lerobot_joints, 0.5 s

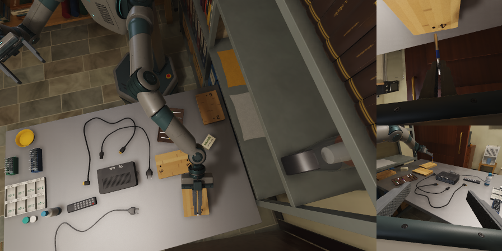R joints 46 29 -19 122 -92 69 -3, 570 -34 269, 25 94 -23, 95 -28 -13, 128. L joints 104 32 124 54 -55 -39 -92, 718 906 122, 74 45 -50, -52 85 0, 7. Torso joints 592. Base. Camera 652 823 1053, -25 -14 -96, -49 87 0
{"right_j1.pos": 46.2, "right_j2.pos": 29.1, "right_j3.pos": -19.1, "right_j4.pos": 122.1, "right_j5.pos": -92.2, "right_j6.pos": 68.8, "right_j7.pos": -3.3, "right_grip.pos": 100, "left_j1.pos": 103.8, "left_j2.pos": 32.3, "left_j3.pos": 124.1, "left_j4.pos": 53.7, "left_j5.pos": -54.8, "left_j6.pos": -38.7, "left_j7.pos": -91.7, "left_grip.pos": 5, "t1.pos": 592.3, "forward.pos": 0.0, "left.pos": 0.0, "turn_left.pos": 0.0}

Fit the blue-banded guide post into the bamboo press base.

{"right_j1.pos": 46.3, "right_j2.pos": 29.1, "right_j3.pos": -19.1, "right_j4.pos": 122.1, "right_j5.pos": -92.2, "right_j6.pos": 68.8, "right_j7.pos": -3.3, "right_grip.pos": 100, "left_j1.pos": 102.5, "left_j2.pos": 32.3, "left_j3.pos": 124.7, "left_j4.pos": 53.8, "left_j5.pos": -52.8, "left_j6.pos": -38.8, "left_j7.pos": -93.3, "left_grip.pos": 0, "t1.pos": 592.3, "forward.pos": 0.0, "left.pos": 0.1, "turn_left.pos": 0.0}
